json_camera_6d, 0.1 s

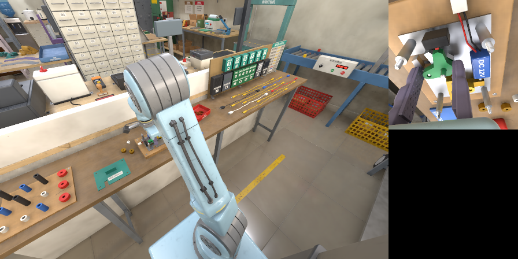R -204 37 695, 1 74 68, -60 -54 59, 37. Base. Camera 541, 0 -74 -67
{"arm": {"position": [-0.204, 0.037, 0.695], "rotation": [-0.801, 0.409, -0.437, -0.599, -0.539, 0.592], "gripper": 0.037}, "base": [0.000, 0.000, 0.000]}

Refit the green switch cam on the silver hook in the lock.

{"arm": {"position": [-0.204, 0.038, 0.695], "rotation": [-0.801, 0.410, -0.436, -0.599, -0.540, 0.591], "gripper": 0.050}, "base": [0.000, 0.000, 0.000]}
